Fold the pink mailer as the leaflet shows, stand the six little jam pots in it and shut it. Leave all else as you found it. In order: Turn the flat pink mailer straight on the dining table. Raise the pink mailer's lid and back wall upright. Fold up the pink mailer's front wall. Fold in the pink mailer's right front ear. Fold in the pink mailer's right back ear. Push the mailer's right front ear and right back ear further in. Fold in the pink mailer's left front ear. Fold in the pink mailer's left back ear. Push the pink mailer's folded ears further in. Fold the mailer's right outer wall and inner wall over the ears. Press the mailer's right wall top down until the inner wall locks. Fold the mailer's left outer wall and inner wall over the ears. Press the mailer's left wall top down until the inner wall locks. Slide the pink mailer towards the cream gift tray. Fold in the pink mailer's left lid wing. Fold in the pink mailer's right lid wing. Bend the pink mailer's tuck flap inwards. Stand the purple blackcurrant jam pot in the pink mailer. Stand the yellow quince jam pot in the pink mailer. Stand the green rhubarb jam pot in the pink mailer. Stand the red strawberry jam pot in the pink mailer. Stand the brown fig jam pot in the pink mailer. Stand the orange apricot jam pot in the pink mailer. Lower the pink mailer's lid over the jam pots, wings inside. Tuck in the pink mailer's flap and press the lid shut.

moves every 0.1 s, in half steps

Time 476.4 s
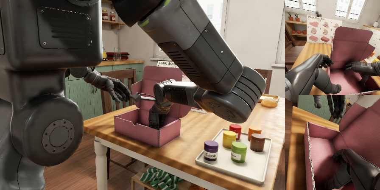C513 R514584449499600501486499599076t516501624i521592625m505593625r488593622l471594607e547522353 L479553467560571463448500415070t515496624i522411625m504410625r487410622l472408608e364527442

L439480522500522500500
Rm500499500 L459486517500514500500
L481492507500508500500i499500500
hold
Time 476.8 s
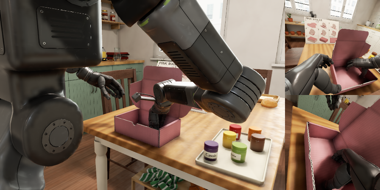C513 R514584449499600501486499599076t516501624i521592625m504593625r488593622l471595607e547523353 L472551469557571458441500419070t515496624i521411625m504410625r487410622l472408608e354514448

Rt499498500m500498501l498505497
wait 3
Rt498499500l499505497
L504500501
Rl499505497
